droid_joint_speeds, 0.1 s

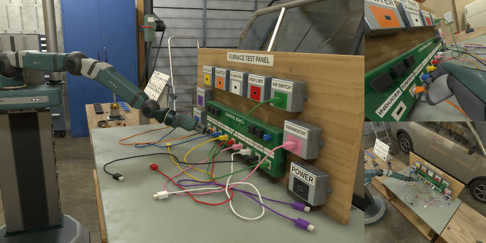R joints -56 82 42 -13 73, 520 745 63, -9 89 -45, 99 11 1, 5, tips 16 32 125, 16 60 125, 6 45 62. Torso joints 658. Base. Camera 1624 283 395, -92 30 -24, 31 95 0

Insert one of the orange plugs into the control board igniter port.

[-0.01, 0.05, -0.10, 0.05, 0.00, 1.00, 0.005, 0.021, -0.006, 0.003, -0.015, -0.005, 0.000, 0.000, 0.000, 0.000, 0.000, 0.000, 0.00]
